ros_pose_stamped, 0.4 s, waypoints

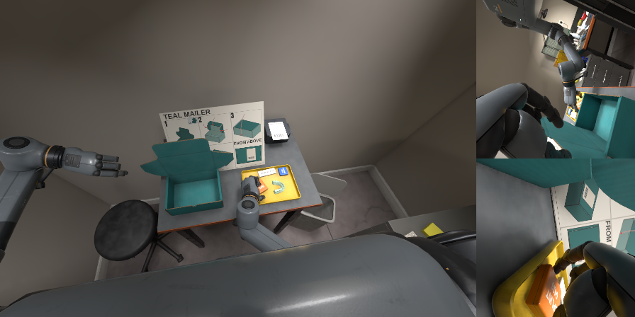R 423 -142 877, 24 -62 -75, 95 30 6, 51, tips 17 1 124, 28 92 125, 6 44 75, -13 40 67. L 467 332 1096, 32 -50 -81, 48 82 -32, 17, tips 17 -23 123, 26 -69 125, 6 -44 75, -13 -40 67. Base. Head -9 57. Camera 119 -10 1615, 53 -8 -84, -15 -99 0
right_pose: {position: {x: 0.4232, y: -0.1421, z: 0.8775}, orientation: {x: 0.563, y: 0.746, z: -0.185, w: 0.302}}
right_gripper: {position: 0.0510}
right_thumb: {thumb_x: 0.0170, thumb_y: 0.0006, thumb_z: 0.1235}
right_index: {index_x: 0.0277, index_y: 0.0920, index_z: 0.1247}
right_middle: {middle_x: 0.0056, middle_y: 0.0442, middle_z: 0.0752}
right_ring: {ring_x: -0.0131, ring_y: 0.0401, ring_z: 0.0667}
left_pose: {position: {x: 0.4670, y: 0.3320, z: 1.0955}, orientation: {x: 0.204, y: 0.928, z: -0.221, w: 0.220}}
left_gripper: {position: 0.0167}
left_thumb: {thumb_x: 0.0171, thumb_y: -0.0232, thumb_z: 0.1234}
left_index: {index_x: 0.0255, index_y: -0.0690, index_z: 0.1248}
left_middle: {middle_x: 0.0056, middle_y: -0.0438, middle_z: 0.0754}
left_ring: {ring_x: -0.0131, ring_y: -0.0405, ring_z: 0.0668}
base: {forward: 0.0000, left: 0.0000, turn_left: 0.000}
head: {pan: -0.152, tilt: 1.000}

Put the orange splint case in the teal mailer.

right_pose: {position: {x: 0.4234, y: -0.1429, z: 0.8674}, orientation: {x: 0.563, y: 0.747, z: -0.185, w: 0.302}}
right_gripper: {position: 0.0509}
right_thumb: {thumb_x: 0.0163, thumb_y: 0.0005, thumb_z: 0.1235}
right_index: {index_x: 0.0272, index_y: 0.0922, index_z: 0.1247}
right_middle: {middle_x: 0.0056, middle_y: 0.0442, middle_z: 0.0745}
right_ring: {ring_x: -0.0131, ring_y: 0.0402, ring_z: 0.0666}
left_pose: {position: {x: 0.4669, y: 0.3322, z: 1.0962}, orientation: {x: 0.206, y: 0.928, z: -0.219, w: 0.222}}
left_thumb: {thumb_x: 0.0171, thumb_y: -0.0225, thumb_z: 0.1233}
left_index: {index_x: 0.0255, index_y: -0.0687, index_z: 0.1249}
left_middle: {middle_x: 0.0056, middle_y: -0.0438, middle_z: 0.0757}
left_ring: {ring_x: -0.0130, ring_y: -0.0405, ring_z: 0.0661}
base: {forward: 0.0000, left: 0.0000, turn_left: -0.001}
head: {pan: -0.150, tilt: 0.999}
